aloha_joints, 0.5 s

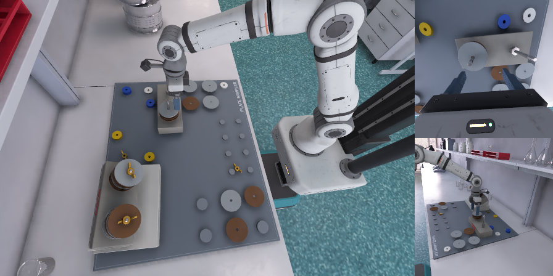R joints 16 30 87 0 62 -16, 617 -164 147, 0 0 -100, -1 -100 0, 85. Torso joints 472. Base. Camera 618 297 710, -15 -44 -89, -99 13 10
[0.285, 0.528, 1.525, -0.003, 1.084, -0.277, 0.77, 0.472, 0.000, 0.000, 0.000]

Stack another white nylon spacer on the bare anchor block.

[0.466, 0.409, 1.794, -0.004, 0.936, -0.457, 0.49, 0.472, 0.000, 0.000, 0.000]
